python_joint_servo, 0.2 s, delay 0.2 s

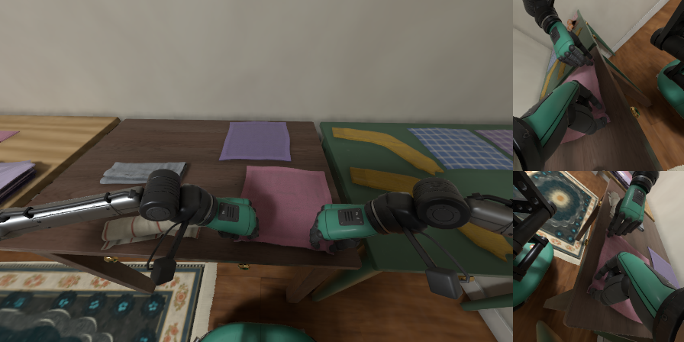R joints 83 81 -85 138 93 -49 -29, 350 -141 786, 0 -1 -100, 17 98 -1, 9, tips 14 29 125, 15 64 125, 6 44 75, -10 40 66, -21 39 60. L joints 76 63 -79 137 73 -50 -17, 366 51 787, 15 -2 -99, -6 100 -3, 8, tips 14 -30 125, 15 -63 126, 7 -44 75, -10 -40 66, -22 -39 60. Torso joints 153. Base. Head 3 32. Camera 195 5 1192, 69 4 -72, 5 -100 -1
right.servo_j([1.447, 1.410, -1.481, 2.411, 1.616, -0.849, -0.509])
right.gripper.move(0.009)
right.move_thumb(0.014, 0.029, 0.125)
right.move_index(0.015, 0.064, 0.125)
right.move_middle(0.006, 0.044, 0.075)
right.move_ring(-0.010, 0.040, 0.066)
right.move_little(-0.021, 0.039, 0.060)
left.servo_j([1.326, 1.092, -1.375, 2.392, 1.275, -0.874, -0.291])
left.gripper.move(0.008)
left.move_thumb(0.014, -0.030, 0.125)
left.move_index(0.015, -0.063, 0.126)
left.move_middle(0.007, -0.044, 0.075)
left.move_ring(-0.010, -0.040, 0.066)
left.move_little(-0.022, -0.039, 0.060)
torso.move(0.153)
base.move(0.000, 0.000, 0.000)
head.move(0.052, 0.557)

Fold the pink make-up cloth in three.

right.servo_j([1.442, 1.384, -1.484, 2.404, 1.593, -0.846, -0.485])
right.gripper.move(0.000)
right.move_thumb(0.015, 0.036, 0.124)
right.move_index(0.016, 0.058, 0.125)
right.move_ring(-0.011, 0.040, 0.066)
right.move_little(-0.021, 0.040, 0.060)
left.servo_j([1.325, 1.064, -1.377, 2.384, 1.256, -0.881, -0.268])
left.gripper.move(0.000)
left.move_thumb(0.016, -0.038, 0.125)
left.move_index(0.017, -0.053, 0.126)
left.move_middle(0.006, -0.044, 0.075)
left.move_little(-0.021, -0.039, 0.060)
